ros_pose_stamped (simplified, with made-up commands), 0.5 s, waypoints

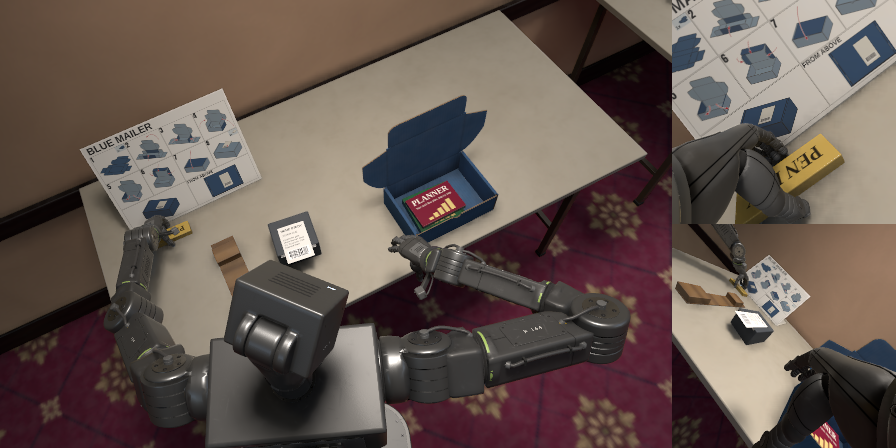R 401 -230 931, 14 10 -99, 81 56 17, 81, tips 12 -11 103, 18 90 104, 3 90 105, -11 91 102, -23 88 86. L 645 435 778, 9 -14 -99, -93 -36 -3, 57, tips 13 -4 105, 18 -74 106, 3 -74 105, -11 -75 102, -23 -75 92. Base. Camera -150 -121 2112, 50 4 -87, -7 -99 -9
right_pose: {position: {x: 0.4011, y: -0.2297, z: 0.9313}, orientation: {x: 0.461, y: 0.884, z: 0.075, w: 0.039}}
right_gripper: {position: 0.0806}
right_thumb: {thumb_x: 0.0124, thumb_y: -0.0113, thumb_z: 0.1027}
right_index: {index_x: 0.0182, index_y: 0.0899, index_z: 0.1039}
right_middle: {middle_x: 0.0031, middle_y: 0.0900, middle_z: 0.1050}
right_ring: {ring_x: -0.0105, ring_y: 0.0907, ring_z: 0.1022}
right_little: {little_x: -0.0231, little_y: 0.0879, little_z: 0.0856}
left_pose: {position: {x: 0.6446, y: 0.4352, z: 0.7783}, orientation: {x: 0.820, y: -0.567, z: 0.076, w: 0.032}}
left_gripper: {position: 0.0572}
left_thumb: {thumb_x: 0.0125, thumb_y: -0.0044, thumb_z: 0.1050}
left_index: {index_x: 0.0179, index_y: -0.0740, index_z: 0.1055}
left_middle: {middle_x: 0.0034, middle_y: -0.0744, middle_z: 0.1052}
left_ring: {ring_x: -0.0108, ring_y: -0.0750, ring_z: 0.1019}
left_little: {little_x: -0.0233, little_y: -0.0754, little_z: 0.0916}
base: {forward: 0.0000, left: 0.0000, turn_left: 0.000}

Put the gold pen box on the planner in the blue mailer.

right_pose: {position: {x: 0.4010, y: -0.2305, z: 0.9310}, orientation: {x: 0.466, y: 0.881, z: 0.076, w: 0.035}}
right_thumb: {thumb_x: 0.0125, thumb_y: -0.0112, thumb_z: 0.1026}
right_index: {index_x: 0.0181, index_y: 0.0900, index_z: 0.1042}
right_middle: {middle_x: 0.0031, middle_y: 0.0903, middle_z: 0.1050}
right_ring: {ring_x: -0.0104, ring_y: 0.0897, ring_z: 0.1022}
right_little: {little_x: -0.0231, little_y: 0.0883, little_z: 0.0860}
left_pose: {position: {x: 0.6448, y: 0.4354, z: 0.7764}, orientation: {x: 0.820, y: -0.566, z: 0.075, w: 0.031}}
left_gripper: {position: 0.0576}
left_thumb: {thumb_x: 0.0126, thumb_y: -0.0040, thumb_z: 0.1050}
left_index: {index_x: 0.0178, index_y: -0.0741, index_z: 0.1055}
left_middle: {middle_x: 0.0033, middle_y: -0.0735, middle_z: 0.1050}
left_ring: {ring_x: -0.0108, ring_y: -0.0748, ring_z: 0.1019}
left_little: {little_x: -0.0236, little_y: -0.0767, little_z: 0.0916}
base: {forward: 0.0000, left: 0.0001, turn_left: 0.000}
